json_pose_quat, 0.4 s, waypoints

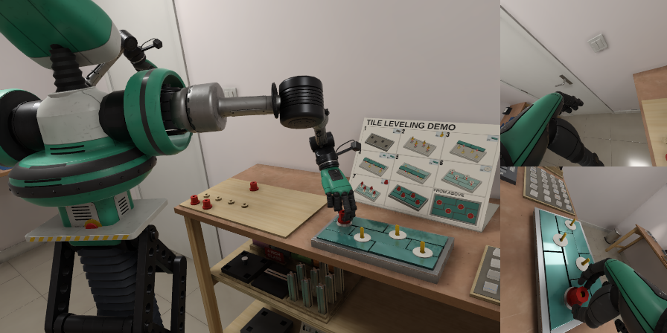R 221 -599 917, 0 0 -100, -94 -34 0, 34, tips 15 22 124, 24 71 125, 6 71 125, -10 40 66, -21 39 60. L 548 60 1294, 0 0 -100, -100 0 0, 96, tips 15 12 123, 21 -106 124, 4 -106 125, -13 -107 122, -28 -104 102. Base. Camera -705 -555 1412, 92 21 -33, 18 -97 -13
{"right": {"position": [0.221, -0.599, 0.917], "rotation": [0.000, -0.819, 0.573, 0.002], "gripper": 0.034, "thumb": [0.015, 0.022, 0.124], "index": [0.024, 0.071, 0.125], "middle": [0.006, 0.071, 0.125], "ring": [-0.010, 0.040, 0.066], "little": [-0.021, 0.039, 0.060]}, "left": {"position": [0.548, 0.060, 1.294], "rotation": [0.001, 0.707, -0.707, 0.000], "gripper": 0.096, "thumb": [0.015, 0.012, 0.123], "index": [0.021, -0.106, 0.124], "middle": [0.004, -0.106, 0.125], "ring": [-0.013, -0.107, 0.122], "little": [-0.028, -0.104, 0.102]}, "base": [0.000, 0.000, 0.000]}

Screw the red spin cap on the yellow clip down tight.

{"right": {"position": [0.222, -0.600, 0.916], "rotation": [-0.002, -0.988, 0.153, -0.002], "little": [-0.022, 0.039, 0.059]}, "left": {"position": [0.548, 0.060, 1.295]}}
